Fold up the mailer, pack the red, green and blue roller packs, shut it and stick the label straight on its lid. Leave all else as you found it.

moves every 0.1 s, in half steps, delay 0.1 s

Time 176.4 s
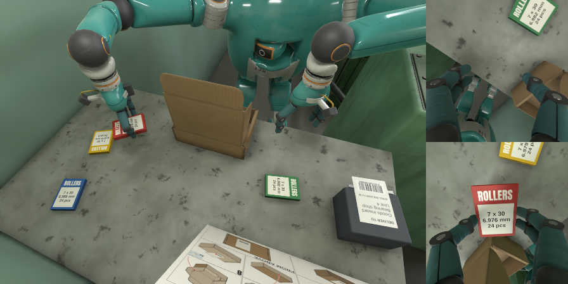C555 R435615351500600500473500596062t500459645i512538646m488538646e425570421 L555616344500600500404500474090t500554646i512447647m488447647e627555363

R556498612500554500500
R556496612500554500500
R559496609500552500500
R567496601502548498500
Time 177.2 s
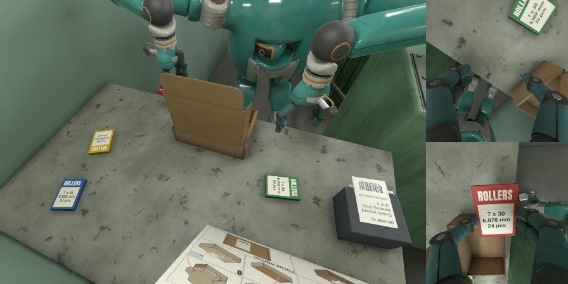C555 R467614387499600500535500594062t500459645i512538646m488538646e421561447 L555616344500600500404500474090t500554646i512447647m488447647e627555363

R599500434500500498500
R583502417
R569518414500500500500
R556538423
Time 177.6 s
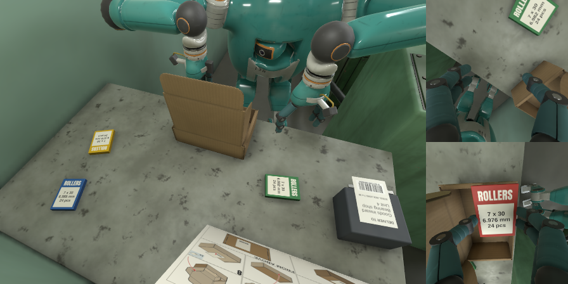C555 R487615372500600500536500593062t500459645i512538646m488538646e427569418 L555616344500600500404500474090t500554646i512447647m488447647e627555363

R532564447
R510582471
R499580486
R497568492e498524500
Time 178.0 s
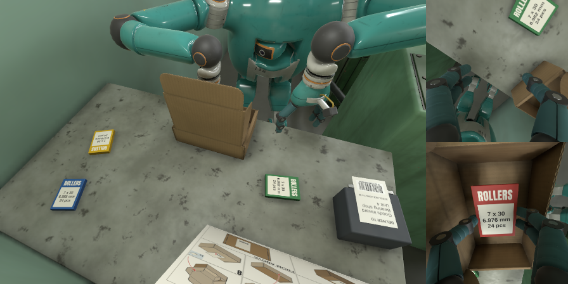C555 R493630362499600501536499593062t500459645i512538646m488538646e434577405 L555616344500600500404500474090t500554646i512447647m488447647e627555363

R500546496
R500526498
R498510500
R498502500
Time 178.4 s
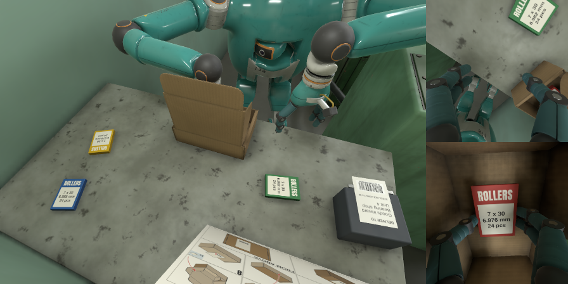C555 R493639361500600500536500593062t500459645i512538646m488538646e433581404 L555616344500600500404500474090t500554646i512447647m488447647e627555363

hold
hold
R500500500t500513499i500489499m500489499
Rt500499500i500499500m500499500
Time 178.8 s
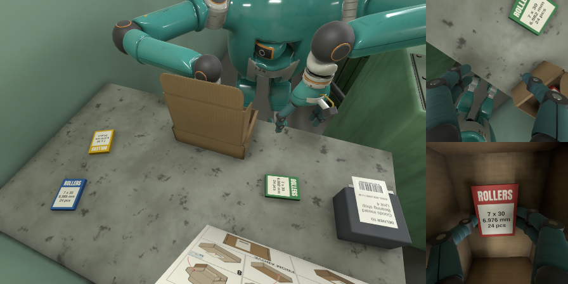C555 R493639361500600500536500593062t500459645i512538646m488538646e433582405 L555616344500600500404500474090t500554646i512447647m488447647e627555363

Rt500499500i500501500m500501500
Rt500498500i500503500m500503500
Rt500498500i500504500m500504500
Rt500495500i500506500m500507500
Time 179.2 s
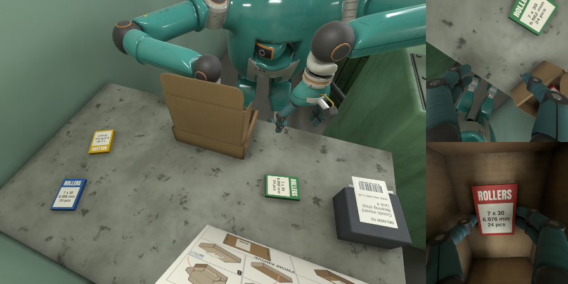C555 R493639361500600500536500593067t500456645i512541647m488541647e433582405 L555616344500600500404500474090t500554646i512447647m488447647e627555363

hold
Rt500498500
Rm500501500
hold
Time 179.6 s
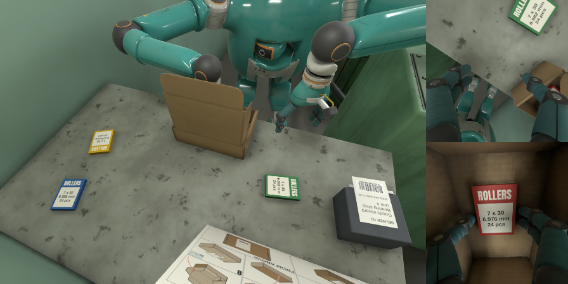C555 R493639361500600500536500593077t500452645i512546647m488546647e433582405 L555616344500600500404500474090t500554646i512447647m488447647e627555363

hold
hold
R499468512 L497502490500490500500
R496434524t500497500i500504500m500503500 L494504480500478500500
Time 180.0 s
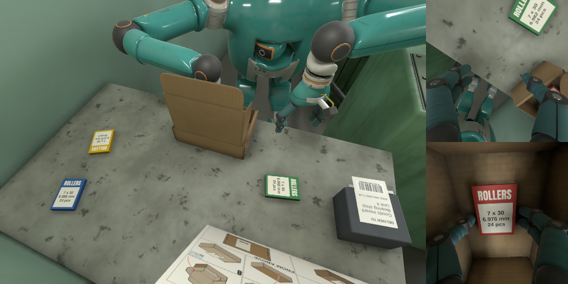C555 R493639361500600500536500593076t500453645i512546647m488546647e433582405 L555616344500600500404500473090t500554646i512447647m488447647e627555363

R491408535 L494506472500470500500
R484402546t500497500 L493508468500466500500
R463424563 L491508465500462500500
R438454579t500497500i500503500m500504500 L491506465500462500500
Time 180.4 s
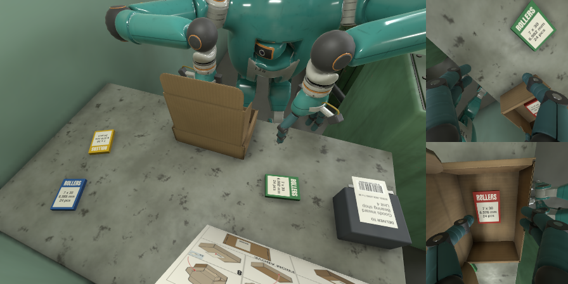C555 R490619370500600500536501593082t500450645i512549647m488549647e431573410 L554618337500600500413500451090t500554646i512447647m488447647e624556362

R417480583t500496500i500504500 L489506467500462500500
R406494574t500497500i500503500 L491506467500462500500
R396502551502498500500 L491508465498462500500
R389504521502492498500 L491508465498464500500
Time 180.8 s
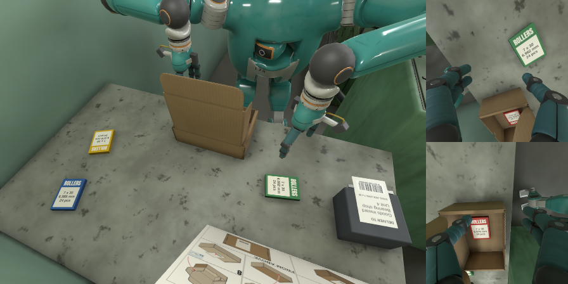C555 R472615386500600499535501594089t500446645i512552647m488552647e421564436 L551619330500600500430500428090t500554646i512447647m488447647e620557361

R392502479502474498500 L491508465500464500500
R399500444500454500500 L491508465500462500500
R409500419500442502500 L491508463500462500500
R416500409500438502500 L491508465500462500500
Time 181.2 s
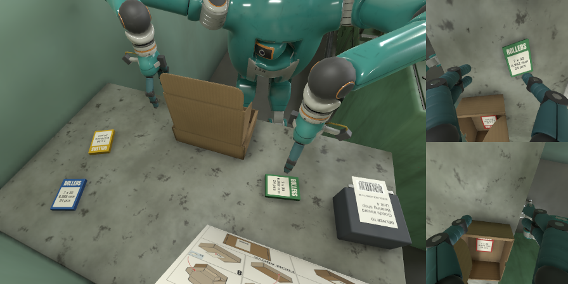C555 R449615380501600500512500599089t500446645i512553647m488552647e421560450 L550621322500600500453500412090t500554646i512447647m488447647e614559361

R422498404500434502500e502532424 L491506465498462500500
R424498406500436502500e507528421 L491506467498464500500
R435498417498444502500 L494506470500470500500
R448500434498454502500 L496506476500476500500
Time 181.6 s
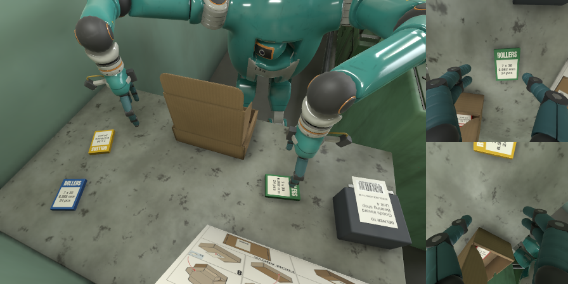C555 R431615361501600500466500594089t500446645i512553647m488552647e421566435 L548622315500600500479500402090t500554646i512447647m488447647e607561360

R473498460498474502500 L497504488498486500500
R493500485500490502500
hold
hold
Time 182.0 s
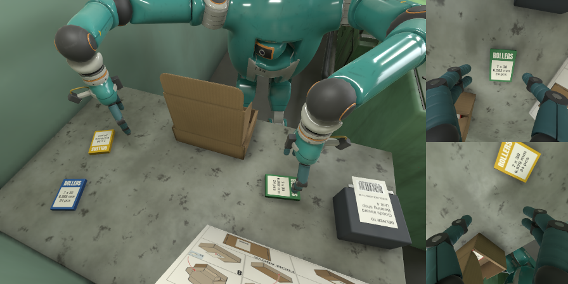C555 R426615354500600500451500587089t500446645i512553647m488552647e423569427 L547623312500600500488500401090t500554646i512447647m488447647e605562360

R502500498
hold
hold
hold
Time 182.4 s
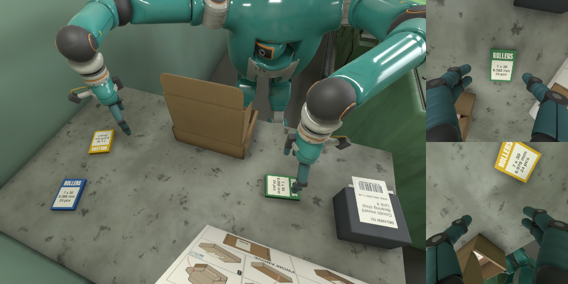C555 R426615354500600500451500587089t500446645i512553647m488552647e423569427 L547623312500600500487500401090t500554646i512447647m488447647e605562360

L493530493
L489560489t500496500i500503500m500503500
L491570491t500495500i500502500m500502500
L493558493t500486500i500509500m500509500
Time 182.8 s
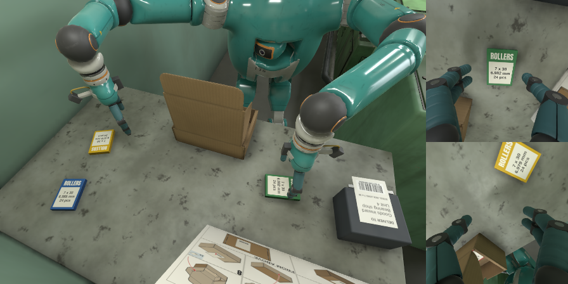C555 R426615354500600500451500587089t500446645i512553647m488552647e423569427 L546631311500600500487500401087t500552646i512449647m488448647e603566360

L498550496500502502500t500499500i500502500m500501500
L500544498t500491500i500509500m500509500
L500526500500500500500t500505500i500498500m500499500
hold
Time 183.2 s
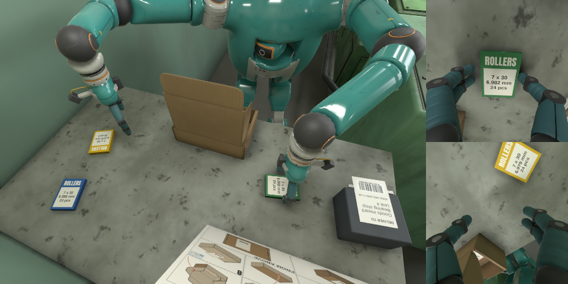C555 R426615354500600500451500587089t500446645i512553647m488552647e423569427 L545641310500600500486500401073t500545646i512455647m488454647e602573359

L500500500m500496500
hold
Lt500496500i500504500m500504500
Lt500487500i500511500m500511500
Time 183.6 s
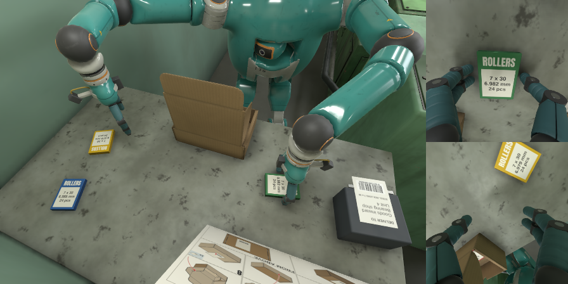C555 R426615354500600500451500587089t500446645i512553647m488552647e423569427 L545642310500600500487500401081t500549646i512452647m488452647e601573359

Li500511500
Lt500500499i500501500m500501500
Lt500493498i500506499m500506499
Lt500479496i500516498m500515498
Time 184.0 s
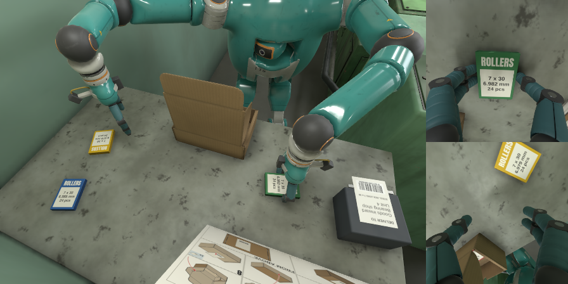C555 R426615354500600500451500587089t500446645i512553647m488552647e423569427 L545642310500600500487500401067t500542646i512458647m488458647e601573359

Lt500471493i500523496m500522496
hold
Lt500468491i500527494m500527494
Lt500470492i500526495m500526495
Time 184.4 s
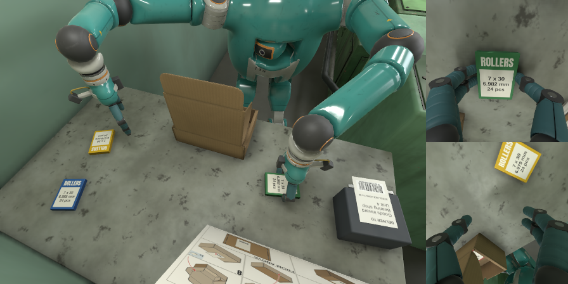C555 R426615354500600500451500587089t500446645i512553647m488552647e423569427 L545642310500600500487500401062t500539645i512460647m488460647e601573359

Lt500471492i500525495m500525495
L500494500t500473493i500524495m500523495
L500464504i500523496m500523496
L503428510t500474494
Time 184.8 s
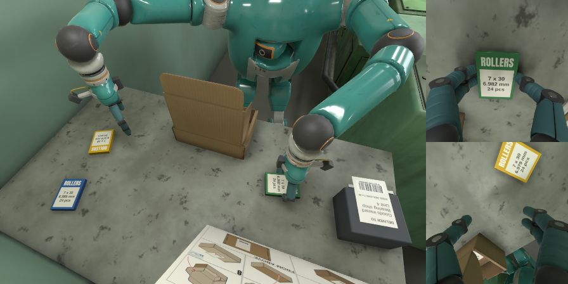C555 R426615354500600500451500587089t500446645i512553647m488552647e423569427 L545641310500600500487500401062t500539645i512460646m488460646e601573359

Re500500502 L504398522500502500500m500522496e519434508
L507392542500504500500
L508420574500510500500i500522496
L509458604500516500500
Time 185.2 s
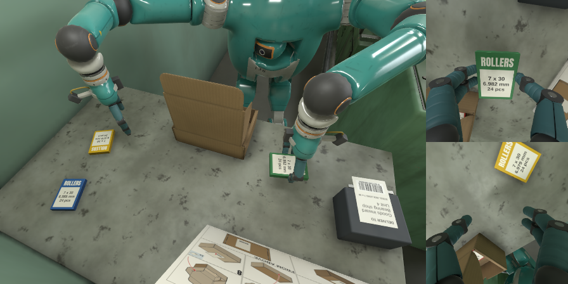C555 R426615354500600500451500587089t500446645i512553647m488552647e423569427 L546620317500600499484499401062t500539645i512460646m488460646e606561360

L510480620500520500500
L507488626502520500500
L493492627502518500500e523468514
L474494623502516500500
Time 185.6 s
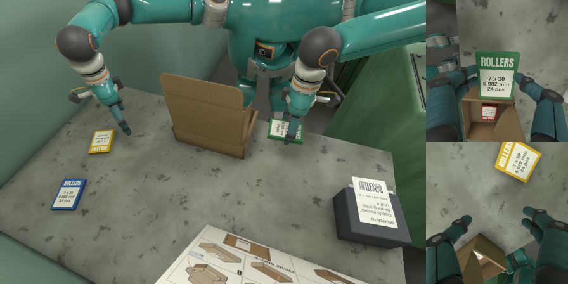C555 R426615354500600500451500587089t500446645i512553647m488552647e423570427 L548616343500600499471499404062t500539645i512460646m488460646e619552363

L443496605502510500500
L409498582
L386500550502502500500
L375500522
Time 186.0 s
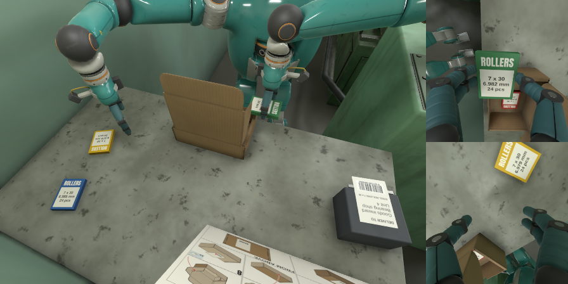C555 R426615354500600500451500587089t500446645i512553647m488552647e423570427 L533616363500600499465499406062t500539645i512460646m488460646e611548365

L373504499
L380512484
L410542477
L442572477
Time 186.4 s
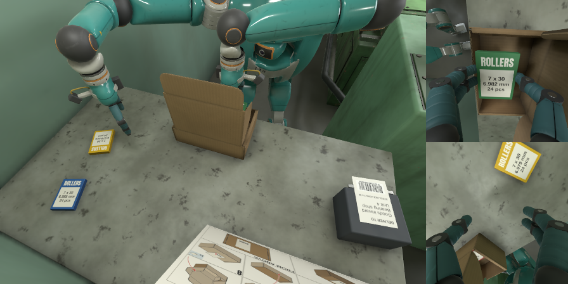C555 R426615354500600500451500587089t500446645i512553647m488552647e423570427 L507618363500600500464500407062t500539645i512460646m488460646e584552369

L470582478
L487576483
L495554490
L500532498
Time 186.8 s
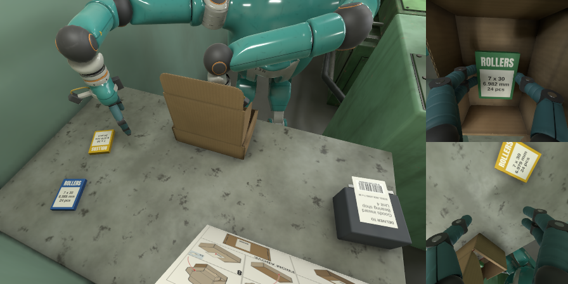C555 R426615354500600500451500587089t500446645i512553647m488552647e423570427 L501634359500600500464500407062t500539645i512460646m488460646e574563370

L502512500
L502504500
hold
hold
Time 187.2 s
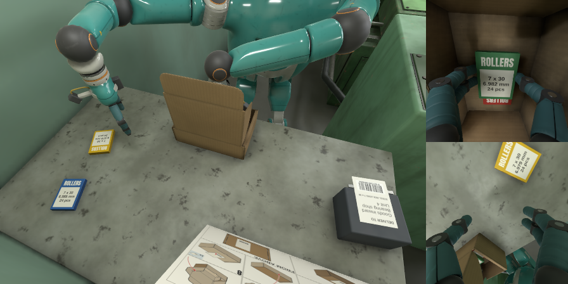C555 R426615354500600500451500587089t500446645i512553647m488552647e423570427 L501637359500600500464500407062t500539645i512460646m488460646e574566370

L500500500t500486498i500512499m500512499
Lt500499500i500501500m500501500
Lt500501500i500499500m500499500
Lt500502500i500497500m500497500
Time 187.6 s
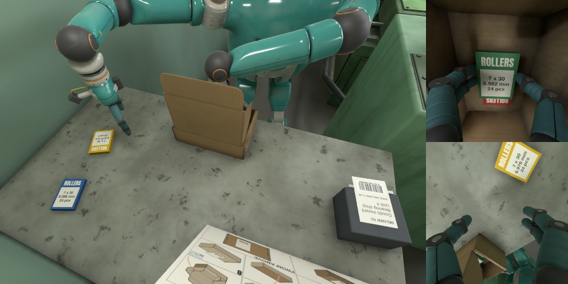C555 R426615354500600500451500587089t500446645i512553647m488552647e423570427 L501637359500600500464500407064t500541645i512459647m488459647e574566370

Lt500503500i500496500m500496500
Lt500506500i500494500m500494500
Li500496500m500496500
Li500498500
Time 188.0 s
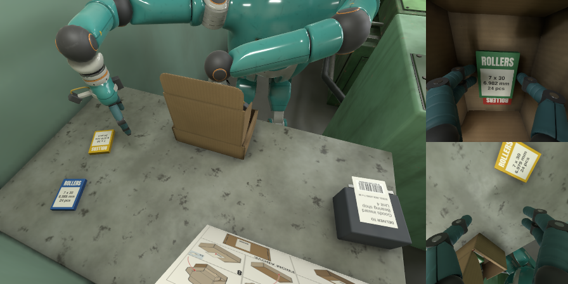C555 R426615354500600500451500587089t500446645i512553647m488552647e423570427 L501637359500600500464500407074t500545645i512454647m488455647e574566370

hold
hold
hold
hold
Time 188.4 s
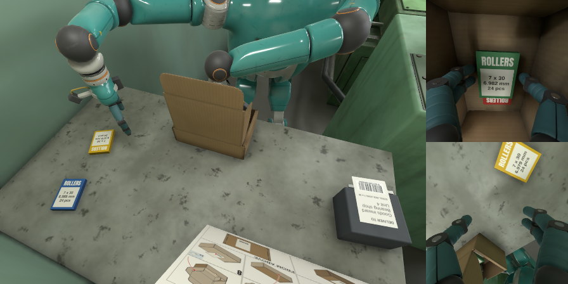C555 R426615354500600500451500587089t500446645i512553647m488552647e423570427 L501637359500600500464500407077t500548645i512454647m488454647e574566370

L509470507
L521438516t500504500i500496500m500496500e524454498
L536414523e540434499
L552412528t500503500i500497500
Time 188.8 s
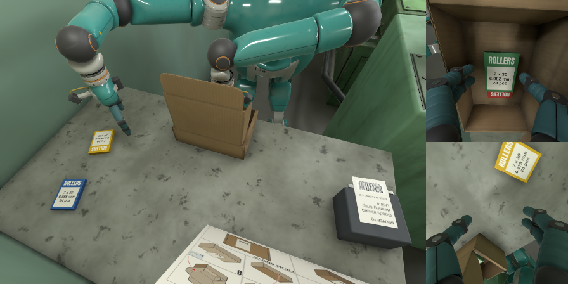C555 R426615354500600500451500587089t500446645i512553647m488552647e423570427 L504628361500600500464499407080t500549645i512452647m488452647e577561369

L578434524
L604466515t500503500i500497500m500497500
L616488500m500497500
L617498486502502498500
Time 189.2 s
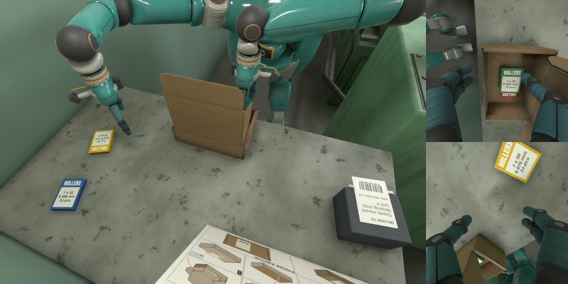C555 R426615354500600500451500587089t500446645i512553647m488552647e423570427 L523616366499600499464499407086t500552645i512449647m488449647e594549367

L611504465502508498500
L600504447502520498500i500499500
L576504446502538498500
L550500452500556498500e544512498
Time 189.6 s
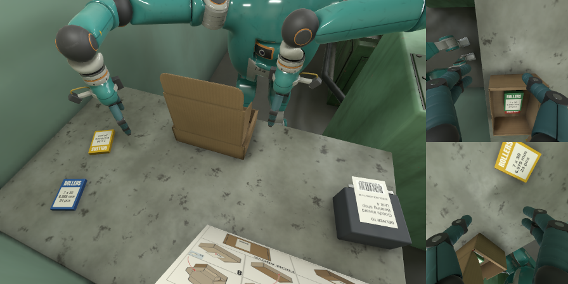C555 R426615354500600500451500587089t500446645i512553647m488552647e423570427 L545617357499600500454500411089t500554645i512448647m488448647e618550364

L531498459500562498500
L523498464500564498500
L519500468500564500500
L517498468500562500500
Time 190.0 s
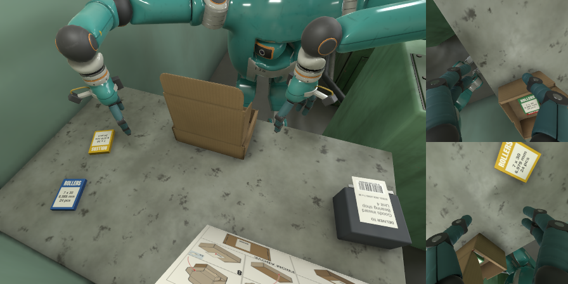C555 R426615354500600500451500587089t500446645i512553647m488552647e423570427 L552616349500600500419500441089t500554645i512447647m488447647e625553363

L516498473498554500500
L512498479498544500500
L507500489500526500500
L502500496
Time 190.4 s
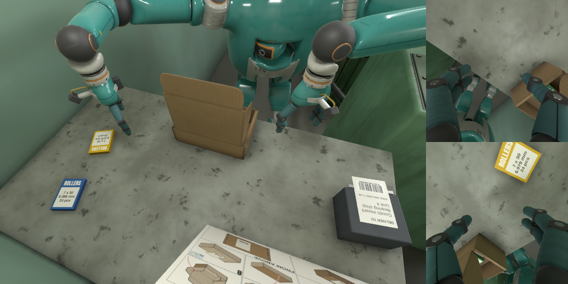C555 R426615354500600500451500587089t500446645i512553647m488552647e423570427 L555616344500600500403500474089t500554645i512447647m488447647e628556363

hold
hold
hold
R498500504500502500500 L498500502 B501499501
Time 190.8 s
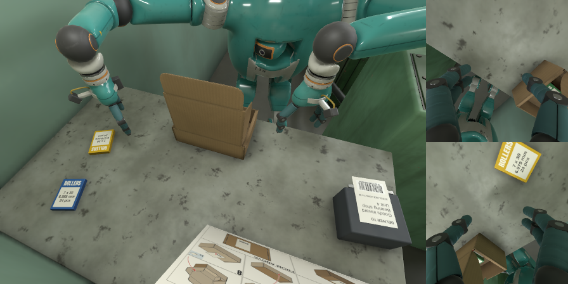C555 R426615354500600500451500587089t500446645i512553647m488552647e423570427 L555616343500600500403500476089t500554645i512447647m488447647e628556363

R497500512 L496500504500502500500 B502498504
R496500518500502500500 L495500506 B503497506
R496500524500504500500 L495500508500504500500 B505495509
R497500530500506498500 L495500510500506500500 B506494511
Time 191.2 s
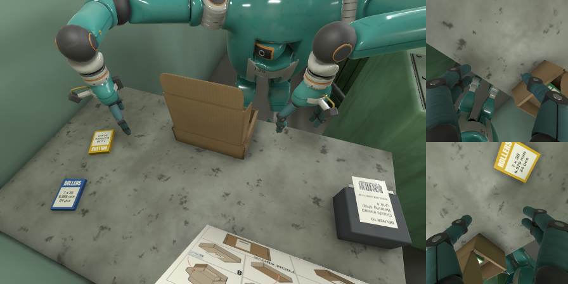C555 R426615354500600500451500587089t500446645i512553647m488552647e422569427 L555616344500600500403500475089t500554645i512447647m488447647e628556363

R493502537500506498500 L491500513500506498500 B507493513
R494500543500506500500 L489500515500506500500 B508492515
R492500549500506500500 L489500517500506500500 B509491517
R492502553500506500500 L489500517500508500500 B510491519
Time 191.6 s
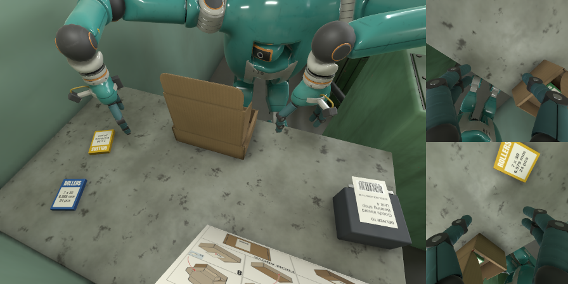C555 R426615354500600500452500588089t500446645i512553647m488552647e418566428 L555616344500600500403500476089t500554645i512447647m488447647e627556363

R491500557502508500500 L488500519500508500500e492488503 B511490520
R493500559502508500500 L490500521500508500500e492488503 B511489521
R491500559500510498500 L488500521500508500500e494500499 B511489521
R491500561500510498500 L488500521500508500500e494500499 B512489522
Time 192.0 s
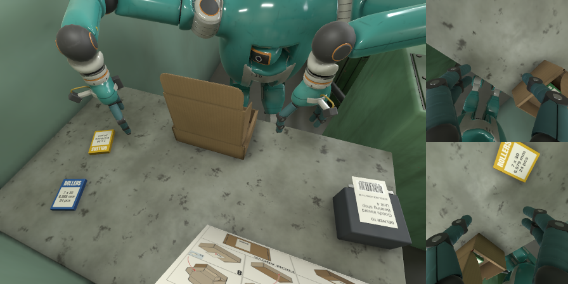C555 R426615354499600500451500587089t500446645i512553647m488552647e415560428 L555616344500600500403500476089t500554645i512447647m488447647e627554363

R493500561500508500500 L490500521500508500500 B512489522
R493502559502508500500e505478560 L488500521502510500500 B511489522
R491500559502508500500e507482558 L488500521502510500500 B511489521
R491498555500508498500e509482557 L488500521500508500500 B511490520
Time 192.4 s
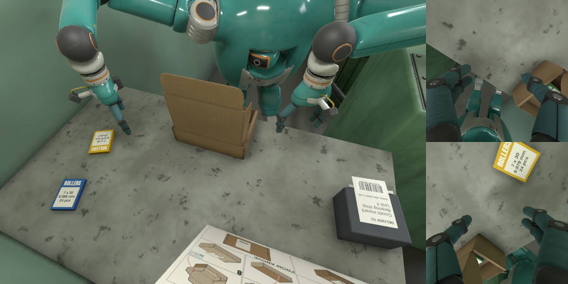C555 R426615354500600500451500587089t500446645i512553647m488552647e413554428 L555616344500600500403500476089t500554645i512447647m488447647e627554363

R492500551500508500500 L489500517500506500500 B510491518
R494498547500508500500 L491500515500506500500 B509491517
R496500545500506500500 L493500515500506500500 B508492515
R493500537500504500500 L491500515500506500500 B507493513
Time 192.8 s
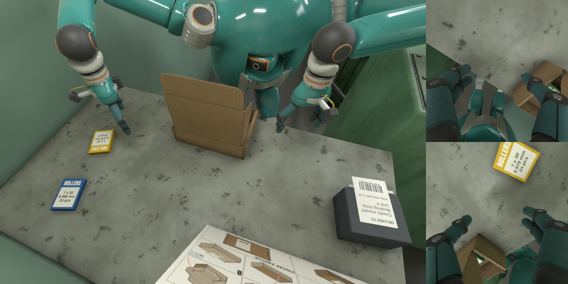C555 R426615354500600499452500588089t500446645i512553647m488552647e412550427 L555616343500600500403500476089t500554645i512447647m488447647e627554363

R497500530502504500500 L493500513500506500500 B506494511
R498500524 L497500508 B505495509
R498500518500502500500 L496500504500502500500 B503497507
R499500510500502500500 L498500504 B502498504
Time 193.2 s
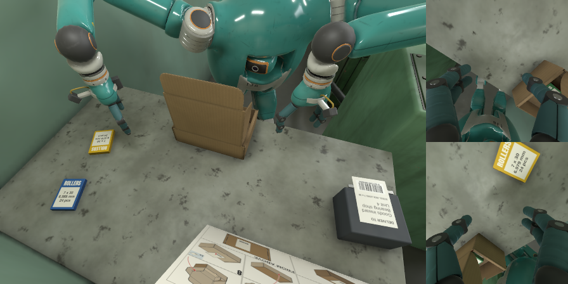C555 R426615354500600500451500587089t500446645i512553647m488552647e413548427 L555616343500600500403500476089t500554645i512447647m488447647e627554363

R500498506
L500500500
hold
hold
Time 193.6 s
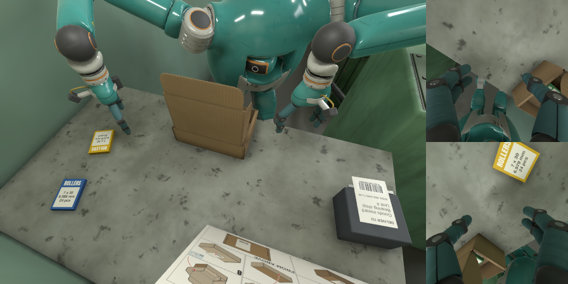C555 R426615354500600500451500587089t500446645i512553647m488552647e413548427 L555616343500600500403500476089t500554645i512447647m488447647e627554363

R478504474500482500500
R455508446500464500500
R435514423500450498500
R424516410500440500500
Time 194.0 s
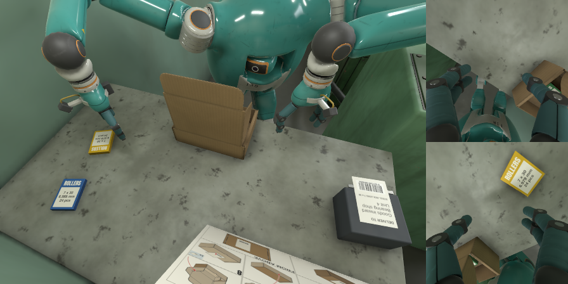C555 R420616347500600500437500577089t500446645i512553647m488552647e411549422 L555616343500600500403500476089t500554645i512447647m488447647e627554363

R420516404500436500500
R422516402500434500500
R422514404498436500500
R424514408498438500500
